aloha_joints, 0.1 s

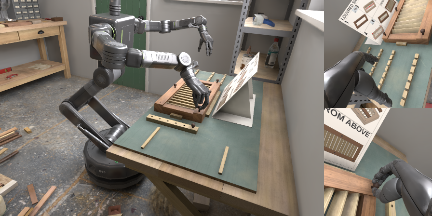R joints 91 54 -95 92 -133 67 -106, 605 -339 867, 6 -5 -100, 91 -40 7, 8, tips 14 33 124, 24 55 125, 6 57 125, -10 43 56, -22 42 51. L joints 82 62 -64 83 101 -72 -31, 547 339 963, 0 0 -100, -66 75 0, 96, tips 15 12 123, 24 -106 124, 6 -106 125, -10 -40 66, -22 -39 60. Torso joints 240. Base. Camera 642 -1271 1333, -20 86 -47, 97 26 5
[1.440, 1.080, -1.112, 1.448, 1.759, -1.257, -0.535, 1.00, 0.015, 0.012, 0.123, 0.024, -0.106, 0.124, 0.006, -0.106, 0.125, -0.010, -0.040, 0.066, -0.022, -0.039, 0.060, 1.586, 0.937, -1.657, 1.614, -2.323, 1.169, -1.849, 0.08, 0.014, 0.033, 0.124, 0.024, 0.055, 0.125, 0.006, 0.057, 0.125, -0.010, 0.043, 0.056, -0.022, 0.042, 0.051, 0.240, 0.000, 0.000, 0.000]

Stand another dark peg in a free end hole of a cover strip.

[1.440, 1.080, -1.112, 1.449, 1.759, -1.257, -0.535, 1.00, 0.016, 0.012, 0.123, 0.024, -0.106, 0.125, 0.006, -0.107, 0.126, -0.010, -0.040, 0.066, -0.021, -0.039, 0.060, 1.584, 0.934, -1.658, 1.610, -2.325, 1.165, -1.848, 0.00, 0.014, 0.039, 0.122, 0.023, 0.053, 0.124, 0.006, 0.054, 0.123, -0.010, 0.043, 0.056, -0.022, 0.042, 0.051, 0.240, 0.000, 0.000, 0.000]
